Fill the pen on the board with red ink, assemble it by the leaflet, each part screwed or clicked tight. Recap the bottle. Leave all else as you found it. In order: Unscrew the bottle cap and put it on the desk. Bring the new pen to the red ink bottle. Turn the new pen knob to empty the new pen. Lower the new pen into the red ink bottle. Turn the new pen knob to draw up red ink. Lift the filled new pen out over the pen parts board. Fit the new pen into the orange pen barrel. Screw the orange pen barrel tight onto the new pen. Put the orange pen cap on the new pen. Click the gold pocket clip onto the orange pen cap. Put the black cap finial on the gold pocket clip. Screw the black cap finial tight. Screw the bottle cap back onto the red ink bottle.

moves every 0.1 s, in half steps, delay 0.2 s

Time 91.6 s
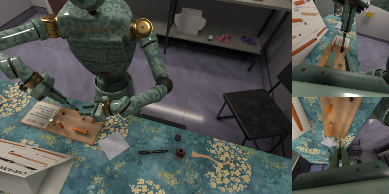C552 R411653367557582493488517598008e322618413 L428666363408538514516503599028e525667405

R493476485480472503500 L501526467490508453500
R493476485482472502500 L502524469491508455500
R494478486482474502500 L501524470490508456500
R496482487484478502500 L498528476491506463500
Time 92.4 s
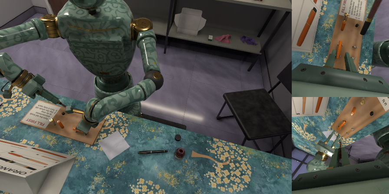C552 R408645360557582493453540579008e325614412 L427679350450585515529500596028e508641390

L492522506
L494512503
hold
hold
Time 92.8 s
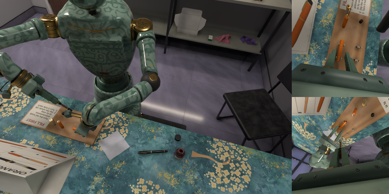C552 R408644360557582493451541577008e325614412 L425686350452586515529500596028e505644390

hold
hold
hold
R501496504 L501496504
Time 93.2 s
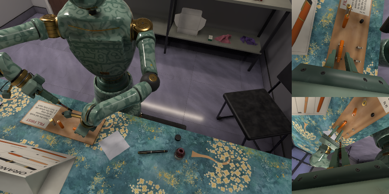C552 R408644360557582493452541577008e325614412 L425687350452586515529500596028e505645390

R503494506 L503494506
hold
hold
hold
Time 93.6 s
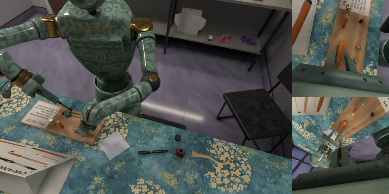C552 R408644360557582493452541577008e325614412 L425687351452586515529500596028e506645390

L499502501
L496506501
L493514501
L490520502
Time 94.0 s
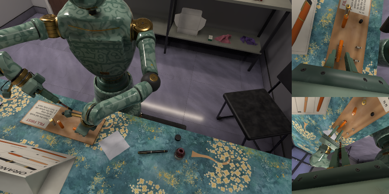C552 R409644360557582493452541577008e325613412 L425687351452586515529500596028e506645390

L489524503
L490522504499500501500
L492516503
L494510503
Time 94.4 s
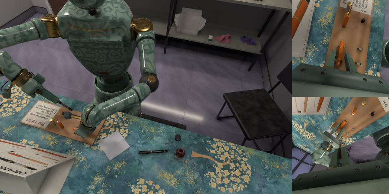C552 R409644360557582493452541577008e325613412 L423691351452586515529500596028e504647390

hold
hold
L500498500500500500472
hold
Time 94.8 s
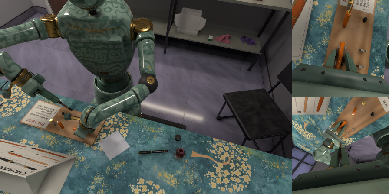C552 R409644360557582493452541577008e325613412 L422694352451586515529500596028e503648391

hold
hold
hold
hold
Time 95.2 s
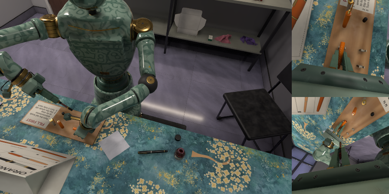C552 R409644360557582493452541577008e325613412 L422694351451586515529500596013e503648391

L500488503
L500476503
L503466503502498510500e514504503
L504460504504496521500
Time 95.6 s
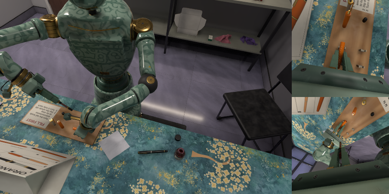C552 R409644360557582493452541577008e325613412 L422693352451586515529500596013e503648391

R504500499497496500500 L509464508507494535500
R508500497493490501500 L509468511509492548500
R517506494489484503500 L511472511509492551500
R521510490487482502500 L514470511510492552500
